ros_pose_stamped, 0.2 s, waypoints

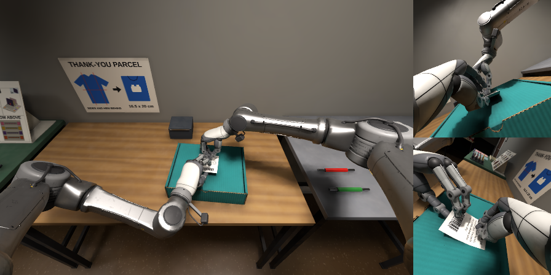R 624 -13 896, -16 8 -98, 26 97 3, 0, tips 18 46 133, 25 57 135, 6 54 133, -11 54 131. L 545 1 917, 68 -37 -64, -66 8 -75, 23, tips 15 -31 134, 25 -70 135, 7 -70 135, -11 -43 71. Base. Head 0 42. Camera 139 0 1443, 74 0 -67, 0 -100 0
right_pose: {position: {x: 0.6244, y: -0.0133, z: 0.8960}, orientation: {x: -0.127, y: -0.988, z: -0.027, w: 0.082}}
right_gripper: {position: 0.0000}
right_thumb: {thumb_x: 0.0178, thumb_y: 0.0459, thumb_z: 0.1335}
right_index: {index_x: 0.0251, index_y: 0.0568, index_z: 0.1353}
right_middle: {middle_x: 0.0059, middle_y: 0.0541, middle_z: 0.1334}
right_ring: {ring_x: -0.0111, ring_y: 0.0542, ring_z: 0.1307}
left_pose: {position: {x: 0.5446, y: 0.0014, z: 0.9174}, orientation: {x: -0.555, y: 0.715, z: -0.390, w: 0.172}}
left_gripper: {position: 0.0227}
left_thumb: {thumb_x: 0.0153, thumb_y: -0.0308, thumb_z: 0.1342}
left_index: {index_x: 0.0255, index_y: -0.0697, index_z: 0.1353}
left_middle: {middle_x: 0.0071, middle_y: -0.0697, middle_z: 0.1349}
left_ring: {ring_x: -0.0107, ring_y: -0.0433, ring_z: 0.0710}
base: {forward: 0.0000, left: 0.0000, turn_left: 0.000}
head: {pan: -0.002, tilt: 0.732}

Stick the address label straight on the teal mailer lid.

right_pose: {position: {x: 0.6244, y: -0.0143, z: 0.8931}, orientation: {x: -0.128, y: -0.988, z: -0.027, w: 0.085}}
right_thumb: {thumb_x: 0.0188, thumb_y: 0.0488, thumb_z: 0.1325}
right_index: {index_x: 0.0249, index_y: 0.0548, index_z: 0.1346}
right_middle: {middle_x: 0.0060, middle_y: 0.0551, middle_z: 0.1342}
right_ring: {ring_x: -0.0112, ring_y: 0.0558, ring_z: 0.1312}
left_pose: {position: {x: 0.5346, y: 0.0036, z: 0.9235}, orientation: {x: -0.555, y: 0.715, z: -0.389, w: 0.173}}
left_gripper: {position: 0.0229}
left_thumb: {thumb_x: 0.0150, thumb_y: -0.0312, thumb_z: 0.1342}
left_index: {index_x: 0.0255, index_y: -0.0701, index_z: 0.1353}
left_middle: {middle_x: 0.0071, middle_y: -0.0706, middle_z: 0.1355}
left_ring: {ring_x: -0.0108, ring_y: -0.0438, ring_z: 0.0708}
base: {forward: 0.0001, left: 0.0000, turn_left: 0.000}
